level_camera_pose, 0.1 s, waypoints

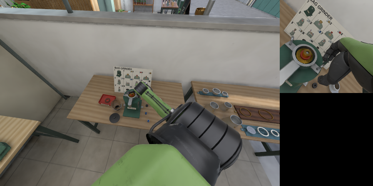R -10 622 459, 3 100 2, -6 -2 100, 53, tips 15 15 125, 24 82 126, 6 84 125, -10 40 66. Base. Head -40 53. Camera 893, 0 80 60, 100 0 0
R498655365503600502494498600053t500500500i500500500m500500500r500500500 B500500500 E500500

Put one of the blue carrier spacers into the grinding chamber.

R507661357503600502495498600037t500506500i500491500m500490500 E501500
